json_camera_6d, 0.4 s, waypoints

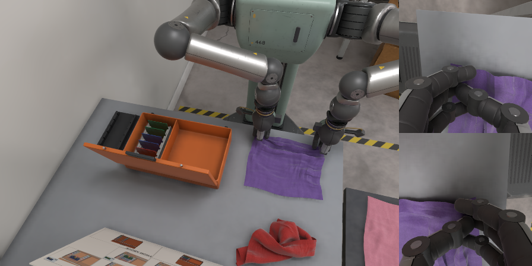R 230 6 1017, 10 54 83, 29 -82 50, 0, tips 0 1 139, 23 -2 142, 0 11 147, -23 -2 141. L 433 51 966, 9 54 84, -29 82 -49, 0, tips 0 -2 138, 23 2 142, 0 -10 148, -23 2 142. Base. Camera 896, -9 -55 -83
{"right": {"position": [0.230, 0.006, 1.017], "rotation": [-0.951, -0.192, 0.243, 0.292, -0.817, 0.498], "gripper": 0.000, "thumb": [0.000, 0.001, 0.139], "index": [0.023, -0.002, 0.142], "middle": [0.000, 0.011, 0.147], "ring": [-0.023, -0.002, 0.141]}, "left": {"position": [0.433, 0.051, 0.966], "rotation": [0.952, 0.199, -0.232, -0.291, 0.821, -0.492], "gripper": 0.000, "thumb": [0.000, -0.002, 0.138], "index": [0.023, 0.002, 0.142], "middle": [0.000, -0.010, 0.148], "ring": [-0.023, 0.002, 0.142]}, "base": [0.000, 0.000, 0.000]}

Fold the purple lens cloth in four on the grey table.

{"right": {"position": [0.226, -0.007, 0.989], "rotation": [-0.951, -0.192, 0.244, 0.294, -0.809, 0.509], "gripper": 0.000, "thumb": [0.000, 0.010, 0.134], "index": [0.023, -0.004, 0.142], "middle": [0.000, -0.005, 0.141], "ring": [-0.023, -0.003, 0.141]}, "left": {"position": [0.429, 0.038, 0.938], "rotation": [0.952, 0.199, -0.232, -0.293, 0.810, -0.508], "gripper": 0.000, "thumb": [0.000, -0.011, 0.134], "index": [0.023, 0.003, 0.142], "middle": [0.000, 0.006, 0.140], "ring": [-0.023, 0.002, 0.142]}, "base": [0.000, 0.000, 0.000]}
